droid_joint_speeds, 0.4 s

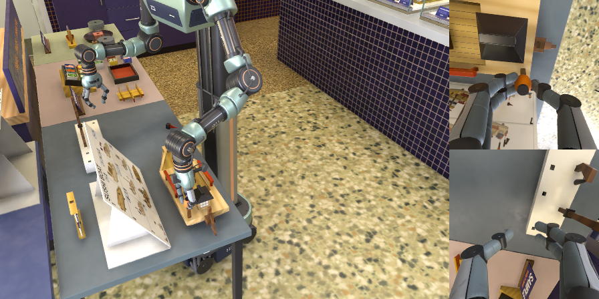R joints -9 8 109 8 -100 2, 365 -271 169, 0 0 -100, 100 2 0, 35, tips 0 -27 145, 12 25 146, -12 25 146. L joints 0 38 78 37 -80 -108, 399 495 129, -1 1 -100, 19 98 1, 18, tips 0 18 145, 12 -17 146, -12 -17 146. Torso joints 928. Base. Camera 873 1303 1024, -50 -63 -59, -78 63 -2

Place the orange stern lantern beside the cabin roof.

[0.01, -0.01, -0.01, -0.01, 0.00, 0.00, 0.72, 0.000, 0.000, 0.000, 0.000, 0.000, 0.000, 0.000, 0.000, 0.000, 0.04, -0.05, -0.11, -0.05, 0.05, -0.06, 0.99, 0.000, 0.000, 0.000, 0.000, 0.000, 0.000, 0.000, 0.000, 0.000, 0.000, 0.000, 0.000, 0.000]
